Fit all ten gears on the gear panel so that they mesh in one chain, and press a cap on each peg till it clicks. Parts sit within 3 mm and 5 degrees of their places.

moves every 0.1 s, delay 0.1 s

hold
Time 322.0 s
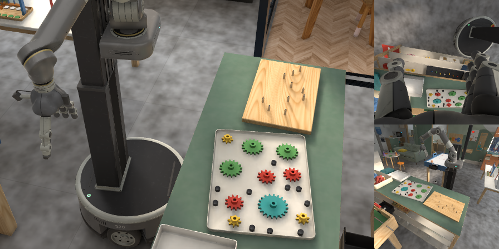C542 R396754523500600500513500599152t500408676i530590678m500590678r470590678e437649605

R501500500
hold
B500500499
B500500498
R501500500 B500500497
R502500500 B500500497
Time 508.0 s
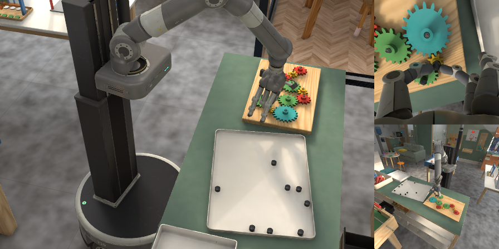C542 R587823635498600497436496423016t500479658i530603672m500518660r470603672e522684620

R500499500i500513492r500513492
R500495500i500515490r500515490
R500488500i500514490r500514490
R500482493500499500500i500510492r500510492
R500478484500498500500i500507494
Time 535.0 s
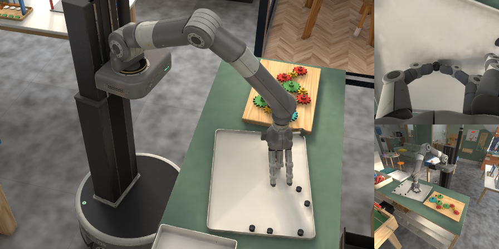C542 R583831562500600496508496400012t500481658i530611667m500516660r470612667e512695578

R503466505i500492505r500492505
R509463517i500492505r500493504
R515465530i500492505r500493504e498484517
R519474540i500491504e505490520
R522483545r500495503e511495522
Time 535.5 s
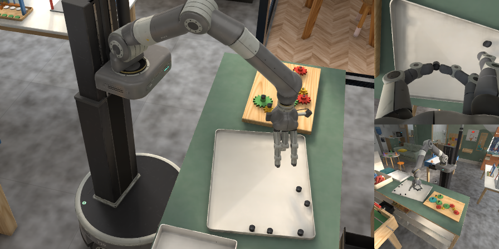C542 R589813574501600496507496400012t500481658i530599674m500516660r470602673e510685586

R524491549e516501524
R525495550e517505524
R524498550e518507524
R524500550e518509524
R524501550e518511525
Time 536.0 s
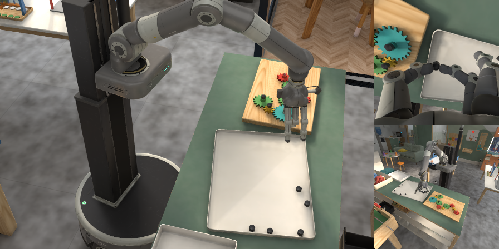C542 R603810601500600496507496400012t500481658i530595675m500516660r470599675e519688599

R524500550e518513526
R524499549e517514526
R524500549e517516527
R524501549e517519529
R524502550e517522530
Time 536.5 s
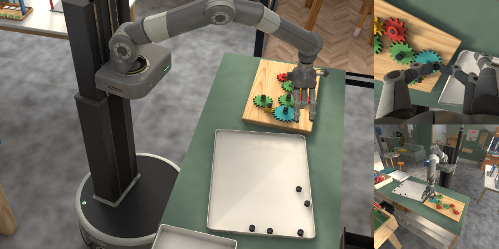C542 R616810628500600496507496400012t500481658i530595675m500516660r470599675e530697615

R523504549e517525531
R522507546e515527531
R518511539e513528527
R514514530e510526521
R509515517
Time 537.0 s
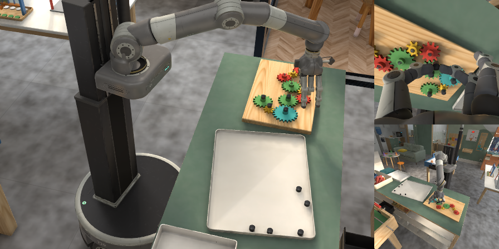C542 R627815651499600496507496400012t500481658i530595675m500516660r470599675e537712630

R504514506
R501510501
hold
R500501500
hold
hold
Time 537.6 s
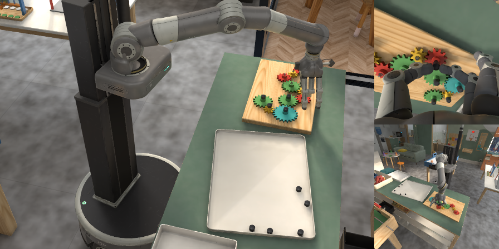C542 R628820653500600496507496400012t500481658i530595675m500516660r470599675e539716632

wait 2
R500501500
R500504500
R500505500
R500505499
R500505500
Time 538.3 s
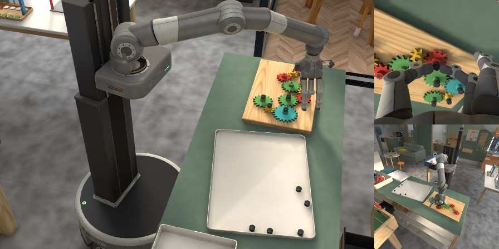C542 R628822653500600496508496400012t500481658i530595675m500516660r470599675e539717632

R500504500
R499505500
R499507500
R499508500
R499508500
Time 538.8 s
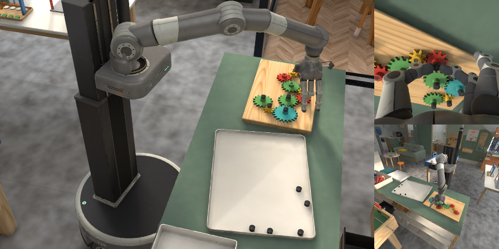C542 R628823653500600496507496400012t500481657i530595675m500516660r470599675e539718632

R500500500500500500500
hold
hold
hold
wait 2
R499499500t500504498i500499501m500493497
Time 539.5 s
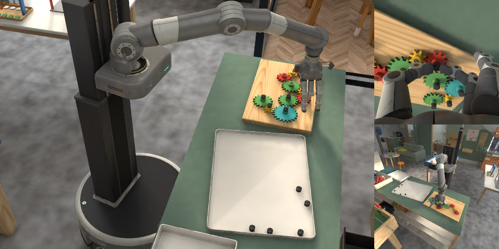C542 R628823653500600496507496400012t500481658i530595675m500516660r470599675e539718632

R499498500t500502499m500497499
Rt500499500i500500499m500501500
Rt500498500i500500499m500502500
Rt500496500m500504500
Rt500497500i500508497r500506497
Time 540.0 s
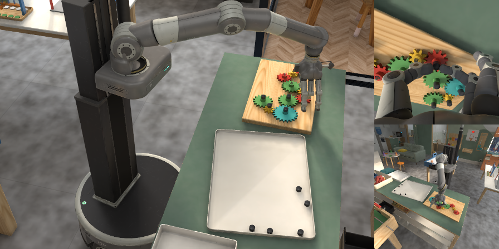C542 R628822653500600496507496400015t500480658i530595675m500518660r470599675e539717632

R500499499i500517492r500514491
R500494500i500522487r500519488
R499487498i500519488r500517488
R498481491i500514490r500513490
R496478481i500508493r500508493
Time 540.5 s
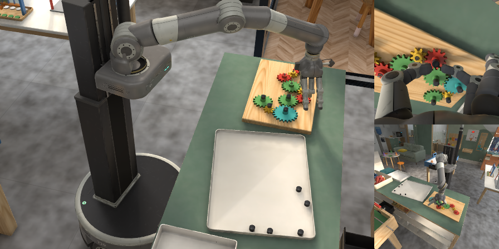C542 R628817651501600496507496400019t500478658i530620661m500520661r470619662e538713630

R493481468500501499500i500504496
R490487456500502499500i500502498r500503497
R489493449500502499500i500503497
R489496447500502499500i500503497
R489498448500502499500i500505496e489487468
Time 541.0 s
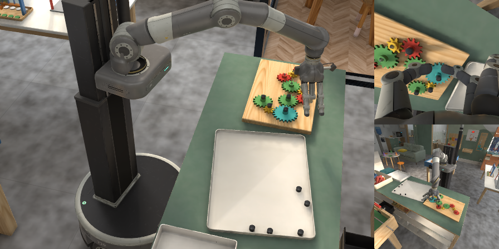C542 R623811628503600496504496400019t500478658i530620661m500520661r470624657e532701617

R489499448500503499500
R488500447500503499500i500505496
R488500447500502499500i500504496
R489499447500502499500i500502498
R489499448500502499500
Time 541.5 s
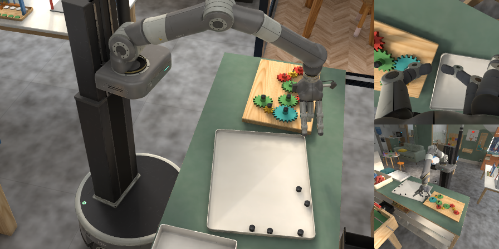C542 R616811599505600496500496400019t500478658i530624657m500520661r470624657e525696601

R489501448500502498500e487498473
R489500447500502498500e487500472
R489499447500502499500e487501474
R489500447500502499500
R489501448500503499500
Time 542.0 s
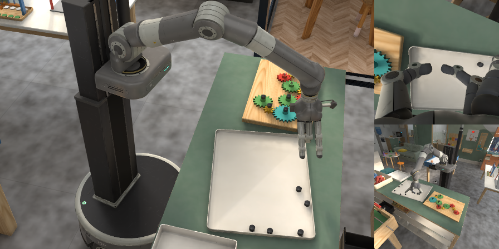C542 R610811570508600496496496400019t500478658i530625657m500520661r470624657e518696587

R488501447499503498500
R488502448499502498500
R489504448500502499500
R490509450500502499500
R490515454500502498500e493518478
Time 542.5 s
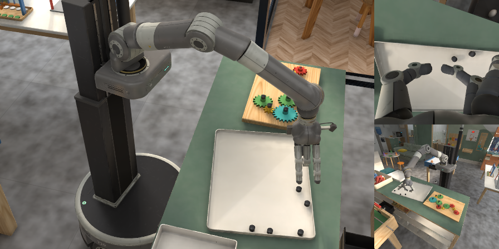C542 R604813541510599496492496400019t500478658i530625657m500520661r470624657e514701575

R492519464e495519482
R495521474499501499500e497519486
R498520486e500515492
R498517494
R499510498
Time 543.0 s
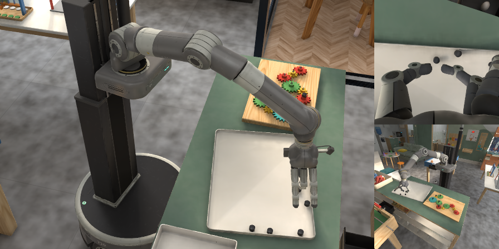C542 R601824529511599495490496401019t500478658i530625657m500520661r470624657e513711568

R500505499
hold
hold
hold
R500505500
R500511500
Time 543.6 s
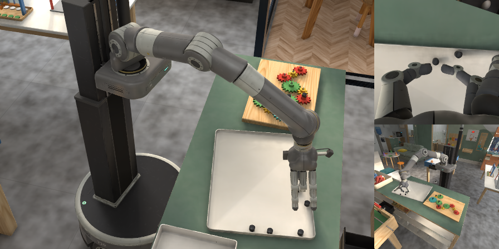C542 R601825529512599495490496401019t500478658i530625657m500520661r470624657e513712568

R500515500
R500515500
R500513500
R501508500
R500504501
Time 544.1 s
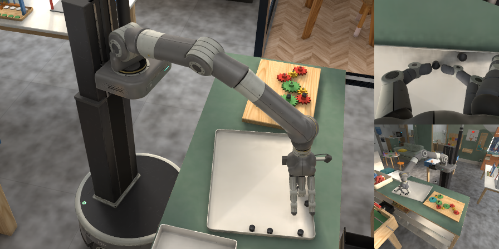C542 R601832528511599495490496401019t500478658i530625657m500520661r470624657e514717568

hold
hold
hold
R500501499t500504500m500495499
Rt500505500
